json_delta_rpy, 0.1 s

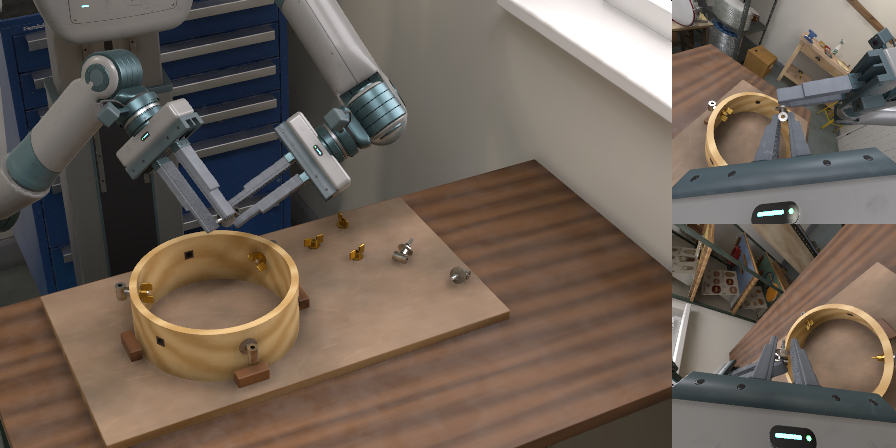R 635 -1 227, 70 36 -61, -34 -59 -73, 24. L 615 33 212, 4 -89 -45, -72 -34 61, 15. Camera 1919 -360 1152, -75 32 -58, 39 92 1

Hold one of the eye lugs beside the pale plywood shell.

{"right": {"position": {"x": -4.3, "y": -1.7, "z": 3.5}, "rotation": {"roll": -0.3, "pitch": 0.0, "yaw": 0.0}}, "left": {"grip": 0.00}}
